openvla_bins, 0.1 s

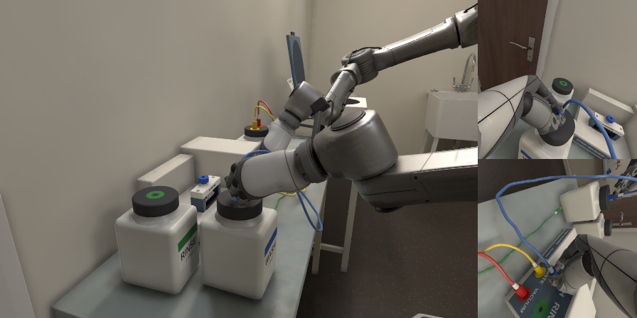R 62 26 911, -45 58 68, -36 58 -73, 3, tips 16 36 134, 18 61 134, 7 49 67, -11 47 60. L 5 52 580, -27 36 89, 93 -14 34, 2, tips 17 -39 133, 17 -65 136, 7 -49 68, -11 -47 60. Base. Camera 452, 0 -94 -33

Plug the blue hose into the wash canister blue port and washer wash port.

128 128 128 128 128 128 0 128 128 128 128 128 128 128 128 128 128 128 128 128 128 128 128 128 128 0 125 147 140 123 108 142 128 128 128 128 128 128 128 128 128
